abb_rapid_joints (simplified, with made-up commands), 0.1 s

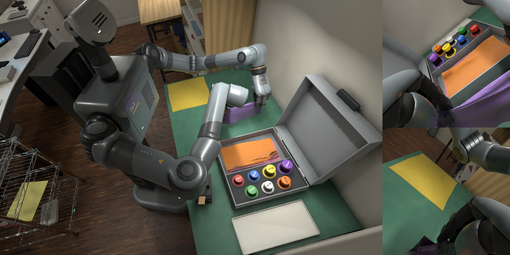R joints 81 34 -75 106 104 -55 -33, 420 140 900, 1 0 -100, -40 92 0, 0, tips 17 44 121, 24 57 124, 6 54 123, -14 43 57. L joints 28 43 -11 107 74 -87 -30, 571 208 901, 0 0 -100, -42 91 0, 0, tips 17 -44 121, 24 -56 125, 6 -53 123, -14 -43 56. Torso joints 591. Base. Camera 476 -449 1599, -22 55 -80, 97 19 -13
T_ROB_R: MoveAbsJ [80.9,34.4,-74.7,106.3,104.5,-54.8,-32.8], v10, fine, tool0;
T_ROB_R: g_MoveTo 0.0;
T_ROB_R: Set_thumb [17.0,43.8,120.9];
T_ROB_R: Set_index [24.4,56.7,124.1];
T_ROB_R: Set_middle [5.6,54.1,122.6];
T_ROB_R: Set_ring [-13.6,43.0,56.6];
T_ROB_L: MoveAbsJ [27.9,43.2,-11.1,106.6,73.7,-87.1,-29.6], v10, fine, tool0;
T_ROB_L: g_MoveTo 0.0;
T_ROB_L: Set_thumb [17.1,-43.5,120.8];
T_ROB_L: Set_index [24.3,-56.4,124.5];
T_ROB_L: Set_middle [5.6,-53.2,122.7];
T_ROB_L: Set_ring [-13.6,-42.9,56.1];
Set_torso [591.3];
Set_base [0.0,0.0,0.0];

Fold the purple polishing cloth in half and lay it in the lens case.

T_ROB_R: MoveAbsJ [79.7,38.4,-74.3,109.8,105.2,-55.2,-33.7], v200, fine, tool0;
T_ROB_R: Set_thumb [21.0,68.7,107.9];
T_ROB_R: Set_index [23.4,40.7,117.1];
T_ROB_R: Set_middle [5.6,43.5,117.2];
T_ROB_R: Set_ring [-13.4,42.5,56.2];
T_ROB_L: MoveAbsJ [28.7,41.8,-13.2,107.8,72.1,-86.5,-27.2], v150, fine, tool0;
T_ROB_L: Set_thumb [21.2,-67.6,108.5];
T_ROB_L: Set_index [23.4,-39.5,117.2];
T_ROB_L: Set_middle [5.6,-41.6,116.5];
T_ROB_L: Set_ring [-13.5,-43.0,56.1];
Set_torso [590.2];
